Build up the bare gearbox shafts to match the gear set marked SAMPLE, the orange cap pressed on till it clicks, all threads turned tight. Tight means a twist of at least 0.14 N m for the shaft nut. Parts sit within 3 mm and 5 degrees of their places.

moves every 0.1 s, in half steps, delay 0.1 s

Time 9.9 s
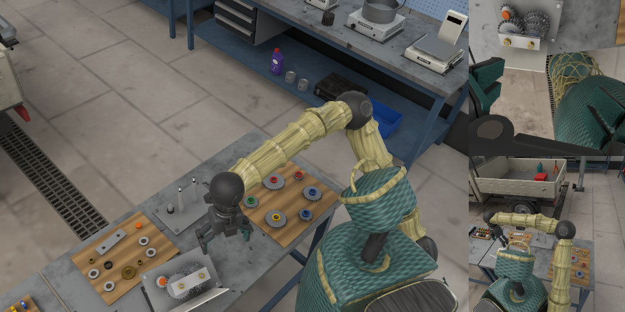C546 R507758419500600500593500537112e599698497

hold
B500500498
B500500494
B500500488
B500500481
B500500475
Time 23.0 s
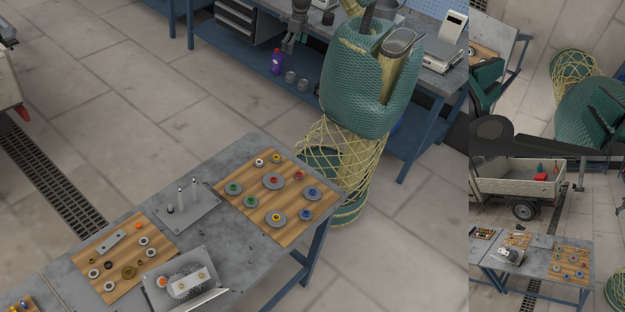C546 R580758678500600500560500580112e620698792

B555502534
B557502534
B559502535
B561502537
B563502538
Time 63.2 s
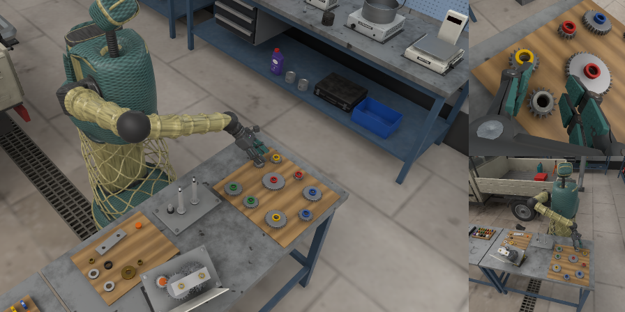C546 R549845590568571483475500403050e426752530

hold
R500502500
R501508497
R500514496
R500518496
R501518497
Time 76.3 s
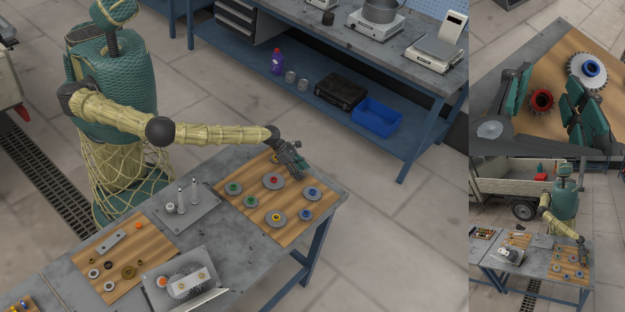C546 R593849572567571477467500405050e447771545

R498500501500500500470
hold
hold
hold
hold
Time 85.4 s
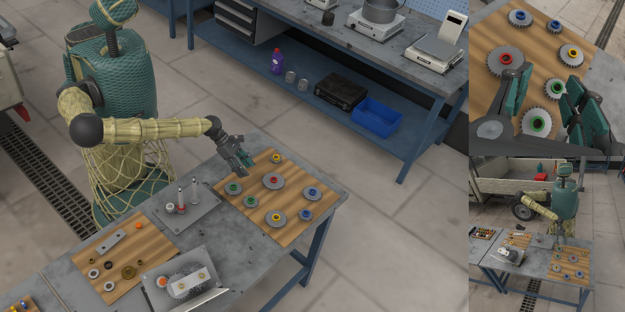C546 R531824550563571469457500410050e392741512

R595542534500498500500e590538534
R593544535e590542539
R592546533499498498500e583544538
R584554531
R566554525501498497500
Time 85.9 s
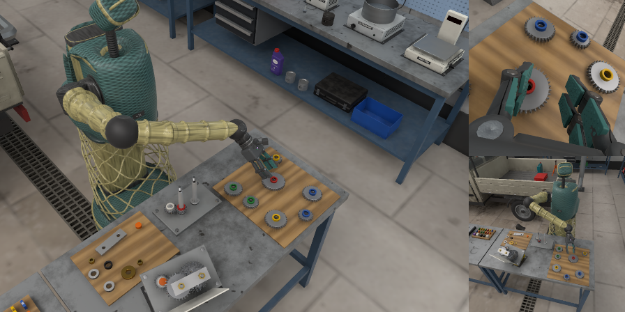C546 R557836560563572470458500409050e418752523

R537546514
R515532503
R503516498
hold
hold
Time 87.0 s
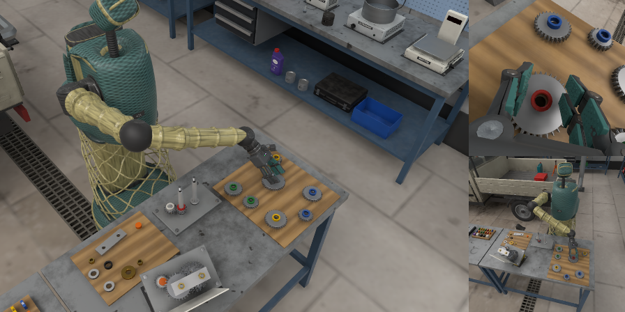C546 R564847562564571471459500409050e428761527

hold
hold
R501498502500500500470
R500500500
hold
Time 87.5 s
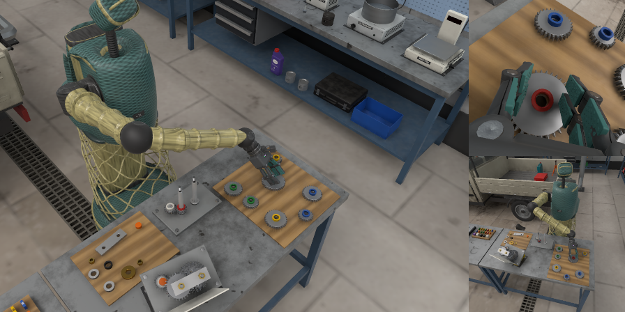C546 R564848562564571471459500409047e428762527

hold
hold
hold
hold
R497486499
R489468497
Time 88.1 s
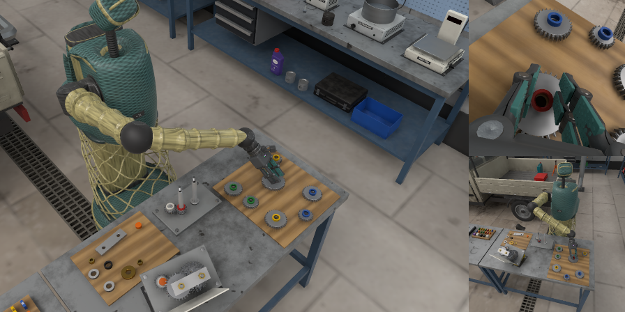C546 R564848562564571471458500409031e428762527

R469444490500500500500
R445428480500504500500e448450476
R427422476500508500500e435448470
R420428471500508500500
R419434470500508500500
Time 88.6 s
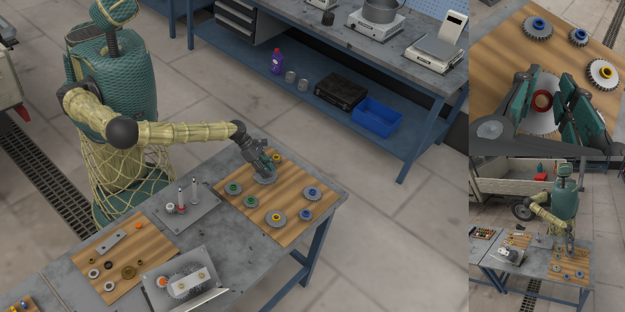C546 R554836559563571469456500410030e418752522

R416436469500508500500e423452472
R413434468500508500500e418456472
R413434466500508500500e416458476
R413436468500510500500
R413438468500510500500
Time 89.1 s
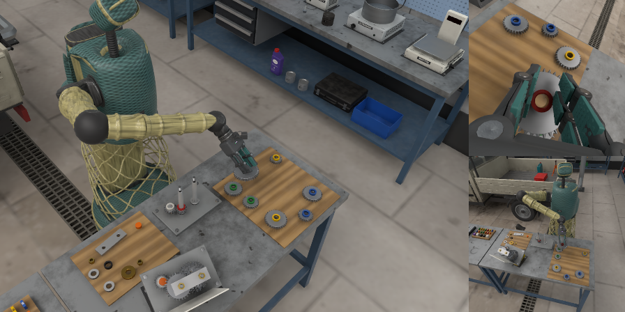C546 R531819550561571465450500413030e396740515

R413442468500510500500e413466484
R413444466500510500500e409472484
R410448466500510500500e405476486
R405452466500508500500
R403462465500506500500
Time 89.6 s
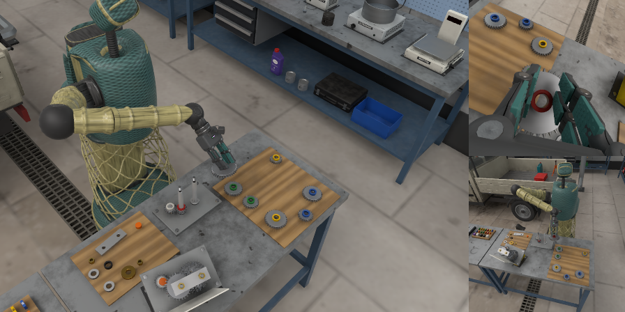C546 R508805541558571460442501418030e372731511

R402474463500506500500e396496487
R406490463500508500500e404508485
R415502467500510500500e417512487
R437512478
R465514490
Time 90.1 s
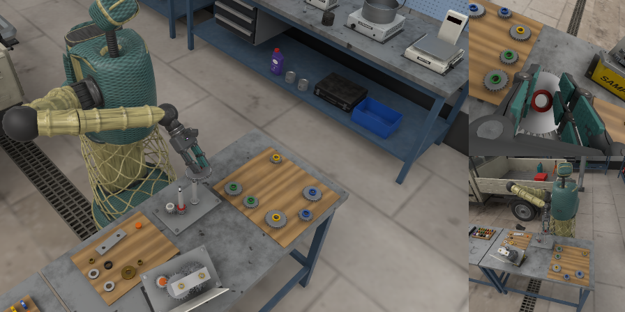C546 R481802531555571456437501423030e345731507

R486510496
hold
hold
hold
hold
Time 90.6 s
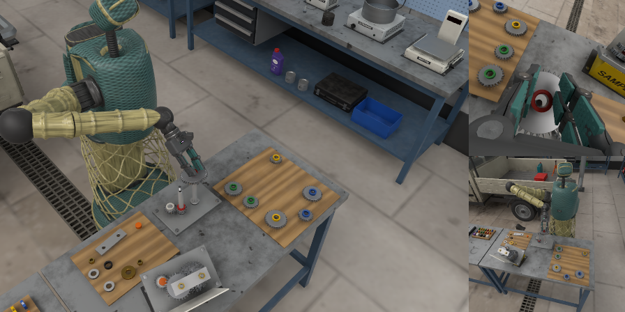C546 R478804530555571456436501423030e341733506

hold
R500494504
hold
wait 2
R500498500507504508500
R503504498513508516500
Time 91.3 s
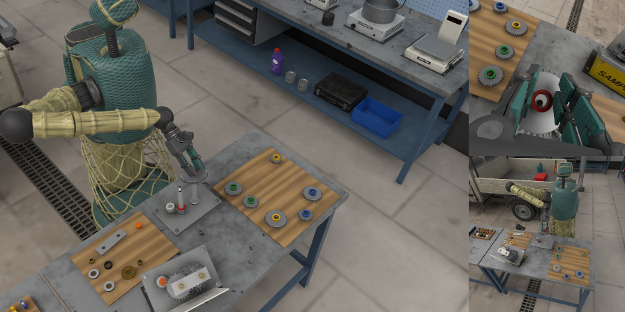C546 R479804530555571456436501423030e341733506

R506512499514510517500
R503524498512510514500
R500530500507506508500e519514494
R500532500
R498526501
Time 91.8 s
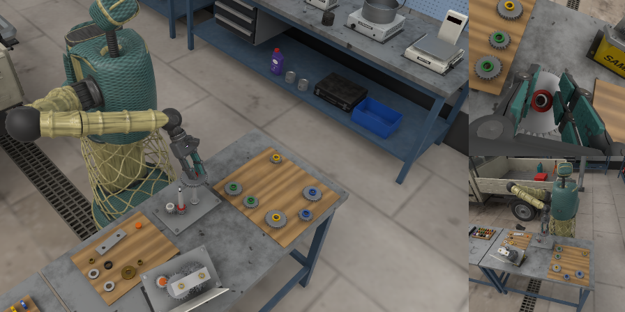C546 R479809529542581460431501428030e348732506

R499516503501500502500
R497506504
hold
hold
hold
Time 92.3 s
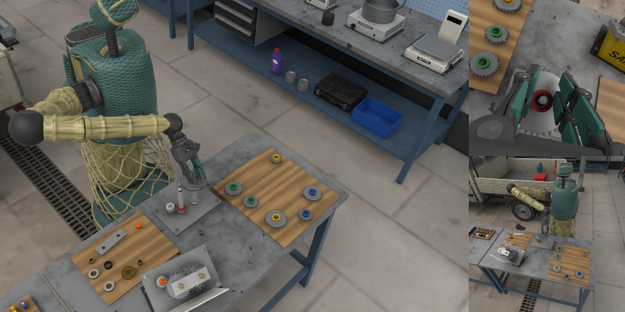C546 R479815529541582460431500428030e349734505

R499508503499500498500
R497522504495500496500
R496534505490500490500
R494536506485500485500e508524489
R494542506486500487500
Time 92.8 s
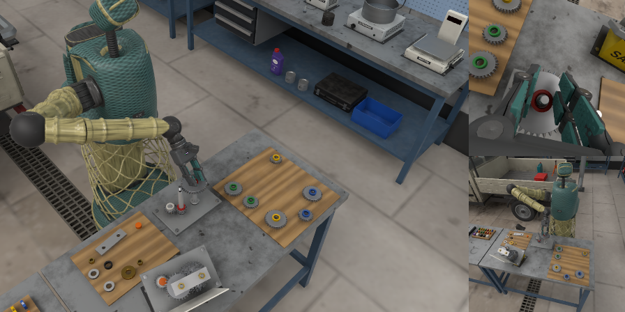C546 R479820529545579457431500428030e350736504

R495550507490500490500
R497564506494500494500
R497570504
R497556504
R497536504
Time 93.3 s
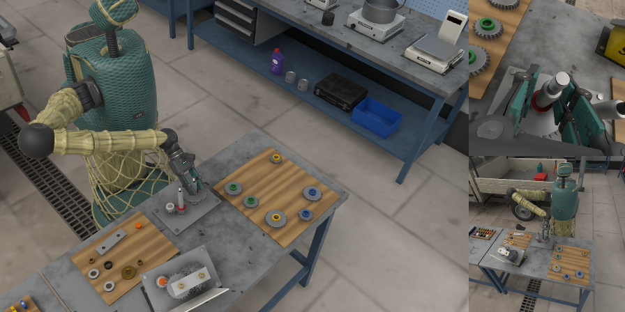C546 R479835530551570451431500428030e355745500

R497522504e508520493
R497518504
R497510504
hold
hold
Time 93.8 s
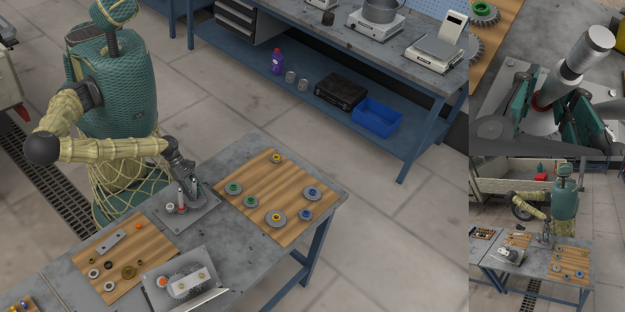C546 R479843530551571451431500428030e358750499

R499496503
hold
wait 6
R499496503500500500515
R501498502
R500500500
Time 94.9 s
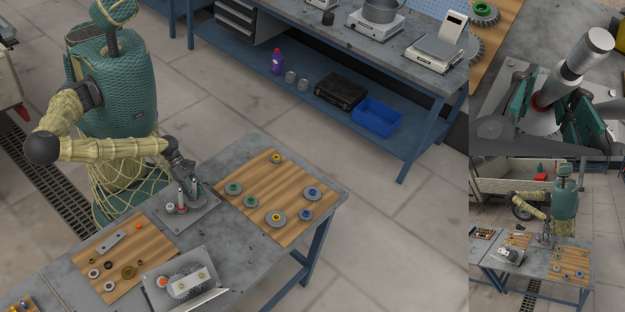C546 R479843530551571451431500428042e358750499

hold
hold
R494494506
R485484515
R473466526
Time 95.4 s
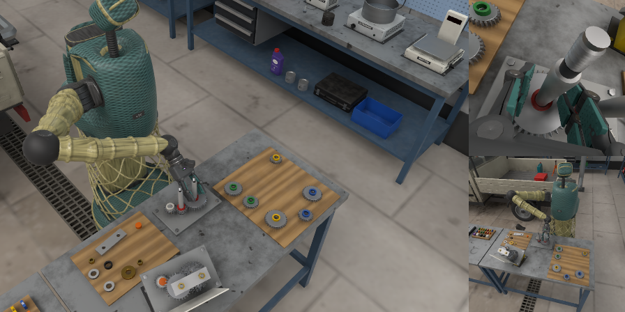C546 R478842530551571451431500428045e358750499

R463448537
R453434540
R446426535500500500497e444456518
R443420516e422460516
R441418496501500502500e404468517
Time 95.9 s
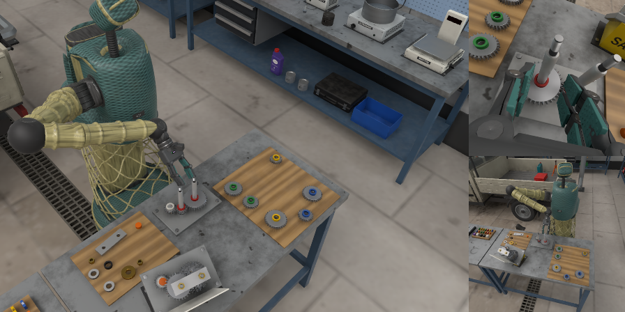C546 R466826539552570451431500428043e348740502

R440426471
R441440448500498500500
R441468432500498500500
R437500425e385552500
R438530427501498502500
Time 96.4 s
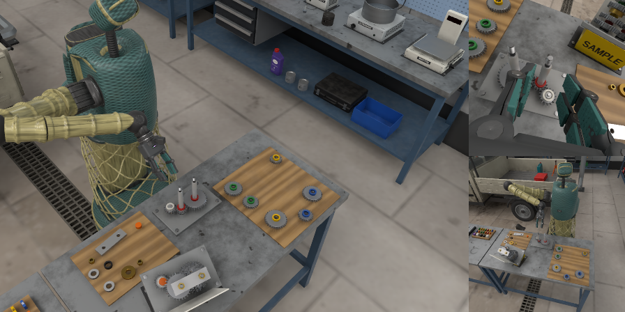C546 R450812528552571452432500427042e317739506

R440550430
R444562437
R447566442497498499500
R450570443
R450572443
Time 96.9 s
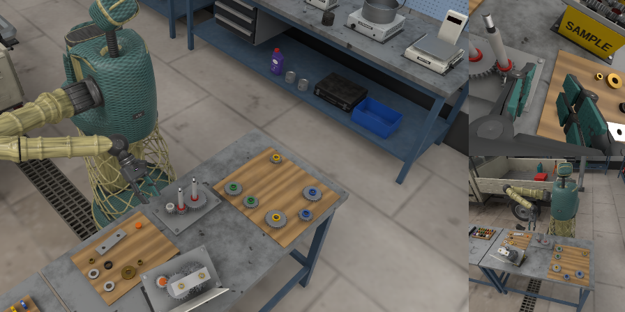C546 R434827510553571453433500425042e292757506

R456572449500500500500
R462570457e453560510
R473562472
R485548485
R495526496
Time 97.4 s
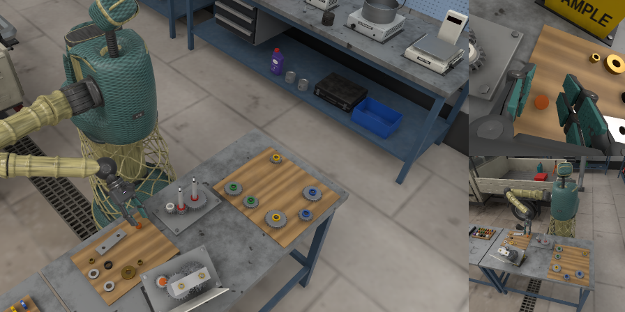C546 R424845498553571453434500425042e279774508

R500510500
hold
hold
hold
R503506501
R503514501
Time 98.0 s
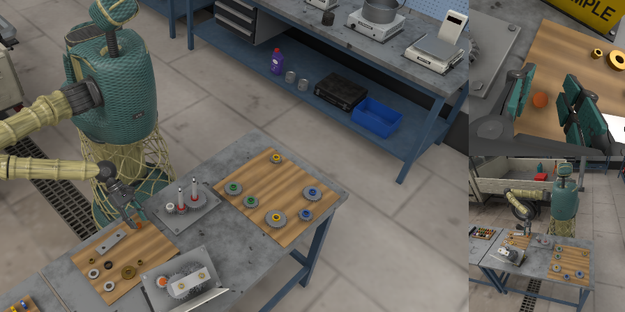C546 R424847498553571453434500425042e278775508

R503520501
R503520501
hold
R501502502
hold
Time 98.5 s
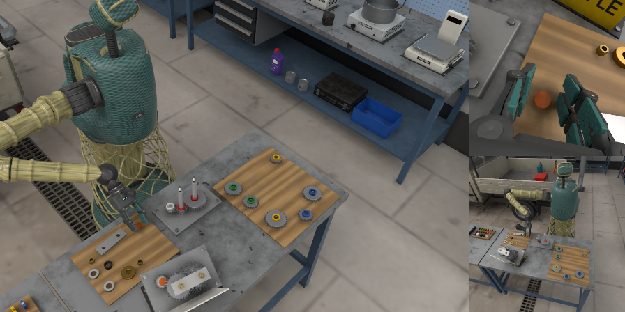C546 R425851498553570453434500425042e280776507

R501500502501498502470
hold
R500500500500500500500
hold
hold
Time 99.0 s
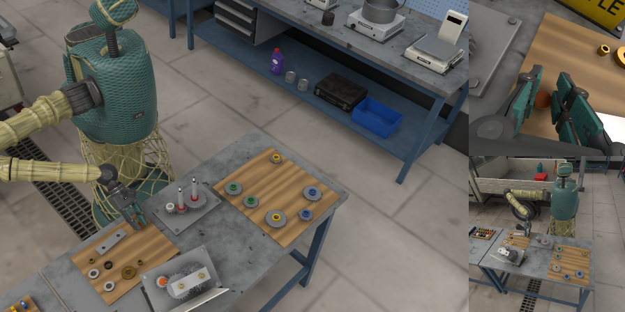C546 R425852498553571454434500425024e280776507

hold
R505484504
R511470508
R523464517500492500500
R534466524500484500500
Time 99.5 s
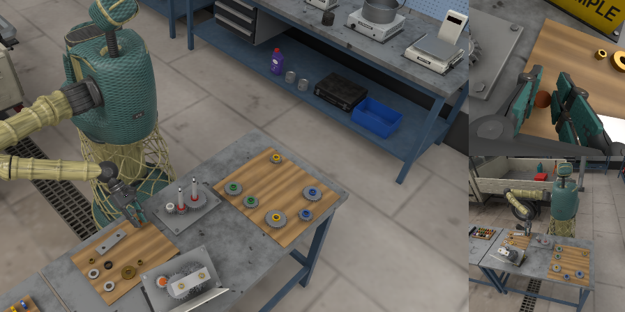C546 R426848499553571454434500425023e280774507

R539468524500474500500
R541472525500466500500
R543476528500462500500
R548476533500462500500
R552476535502462499500
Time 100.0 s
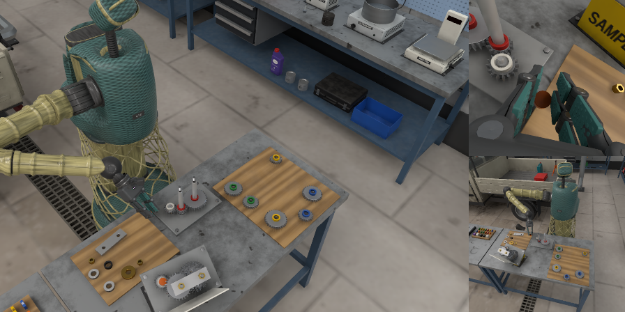C546 R435841505562571468454499411023e285768507

R551478533502464499500
R545482532500464500500e533470493
R542484529499464498500
R537488525501466497500
R533492523502470499500
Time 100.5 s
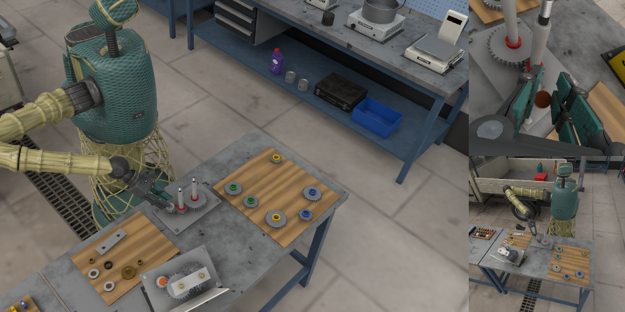C546 R449835514570571492490500401023e294759505

R530500520500482500500
R526510518
hold
R504502503
hold
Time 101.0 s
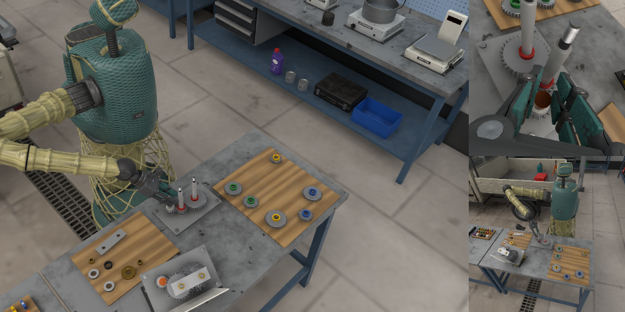C546 R455836518570571500501500400023e302754503

hold
R501506502
R501514502
R500516500
R500516500
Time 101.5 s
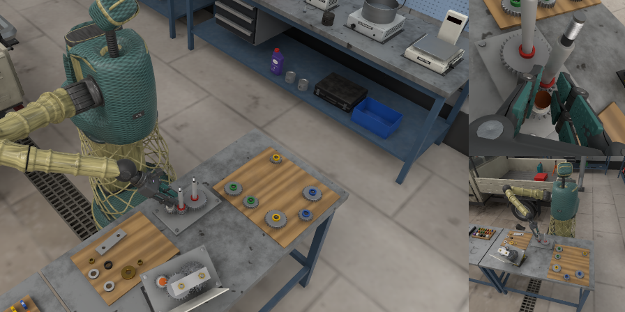C546 R455838519571571500501500400023e302754503

R500514500
R501514502
R501514502
R500512500
R500512500
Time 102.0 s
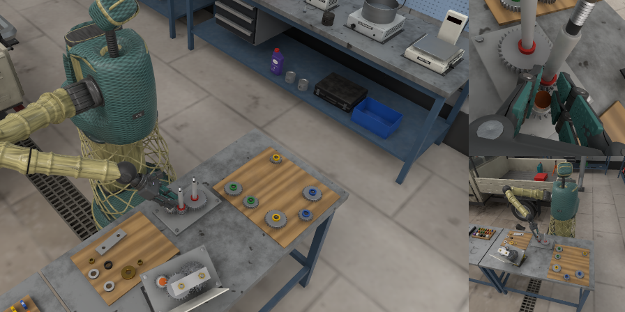C546 R455841518571571500501500400023e303756502

hold
R501504502
R501498502
R501496502
hold
hold
R501498502
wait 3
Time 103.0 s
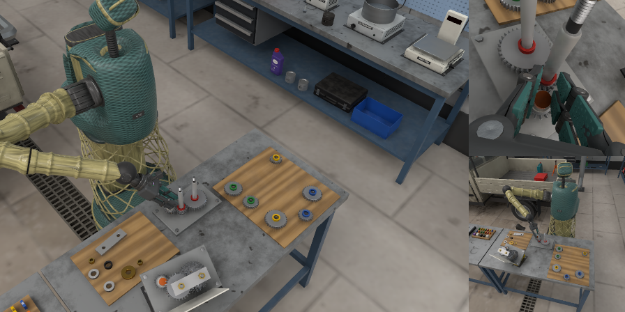C546 R455841518571571500500500400023e303756502

R501500502500500500513
hold
hold
R500500500
R494496501
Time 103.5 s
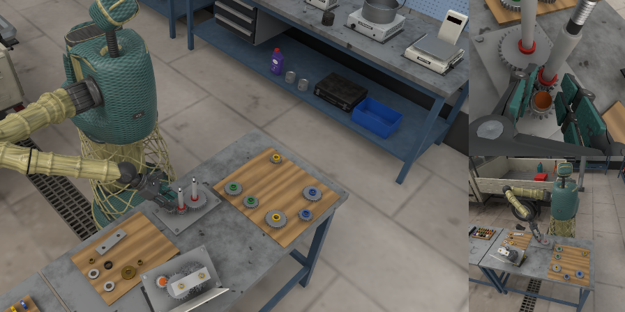C546 R455841518571571500500500400036e303756502

R483486503
R478474517500502500513
R484468545
R503472571500504500500
R531484588501506502500
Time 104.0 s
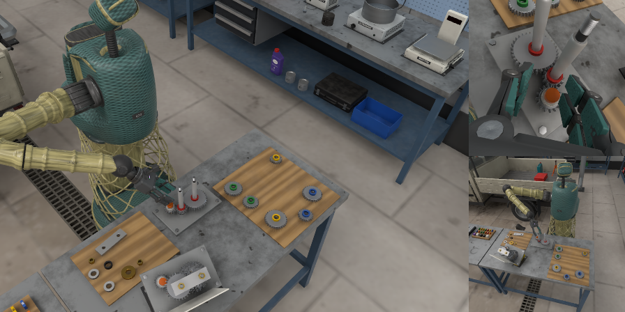C546 R451836525571571499499500400049e299755504

R552496593501506502500
R564500590500504500500e609494474
R570500585500504500500e620498477
R575500577500504500500
R584502572499504498500
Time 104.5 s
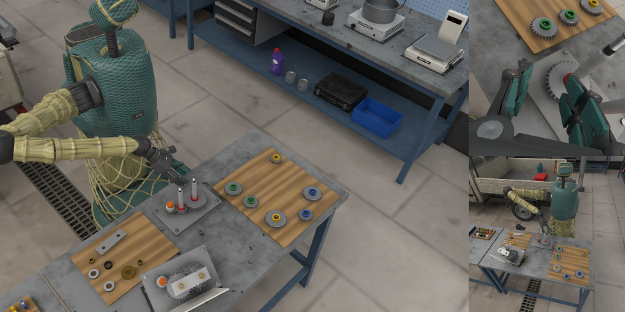C546 R466834548570571496494500400049e322751499

R587502566499504498500
R589504560502506499500
R593502556502506499500
R595502552499506498500
R596504549499506498500
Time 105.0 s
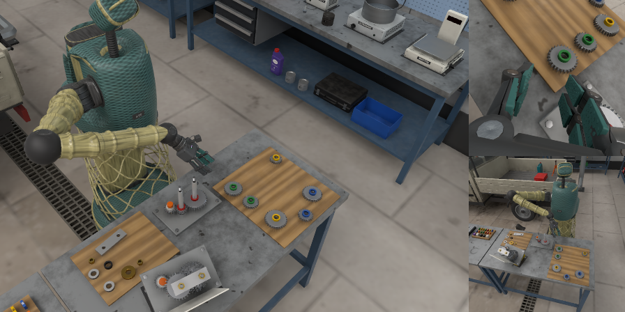C546 R491835565570571492489500401049e359749499

R597504547500506500500
R598504544500506500500
R599504541499506498500e607512536
R600502540499506498500e601514537
R599504538500506500500e598512544
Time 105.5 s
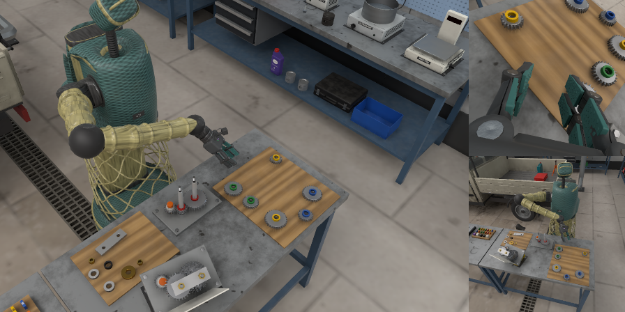C546 R517836577569571488483500401049e391750508

R599504538500506500500e594512549
R601502537499504498500
R600502536499504498500
R601504537499506498500
R599506538499506498500e582522560
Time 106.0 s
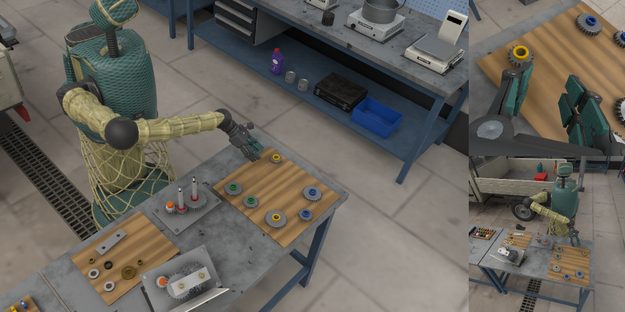C546 R545838588568571485478500402049e417753522

R598508537499506498500e576526558
R591516532499506498500e571532557
R574524525
R545530516
R521526504
